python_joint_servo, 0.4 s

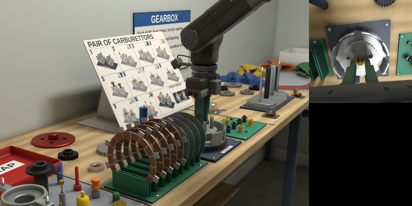R joints 36 47 82 0 52 4, 451 -366 70, 0 0 -100, -65 -76 -1, 18. Torso joints 499. Base. Camera 713 662 394, -13 -96 -26, -99 13 1
arm.servo_j([0.632, 0.812, 1.425, 0.006, 0.901, 0.077])
arm.gripper.move(0.018)
torso.move(0.499)
base.move(0.000, 0.000, 0.000)

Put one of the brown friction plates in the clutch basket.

arm.servo_j([0.560, 0.714, 1.414, 0.005, 1.009, 0.149])
arm.gripper.move(0.015)
